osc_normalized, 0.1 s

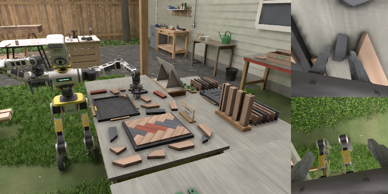R 382 -131 237, 0 0 -100, 0 -100 0, 110. L 228 579 28, 0 0 -100, 46 89 0, 38. Base. Camera 1791 87 749, -86 32 -41, 35 94 -1

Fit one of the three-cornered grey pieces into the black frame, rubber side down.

[0.000, 0.000, 0.000, 0.000, 0.000, 0.000, -1.00, 0.000, 0.000, 0.000, 0.000, 0.000, 0.000, 0.99, 0.000, 0.000, 0.000]
